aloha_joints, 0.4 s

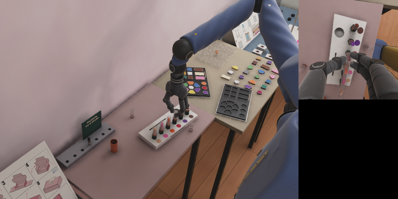R joints 121 45 -125 124 -69 15 -13, 611 -253 102, -7 2 -100, -100 5 8, 8, tips 0 -16 175, 15 14 178, -15 15 178. Torso joints 624. Camera 105 819 1211, 39 -64 -66, -83 -56 4
[2.115, 0.790, -2.178, 2.170, -1.200, 0.270, -0.221, 0.05, 0.000, -0.016, 0.175, 0.015, 0.014, 0.178, -0.015, 0.015, 0.178, 0.624]

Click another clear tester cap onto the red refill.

[2.108, 0.813, -2.167, 2.176, -1.192, 0.262, 0.084, 0.00, 0.000, 0.006, 0.164, 0.015, -0.007, 0.168, -0.015, -0.005, 0.169, 0.622]
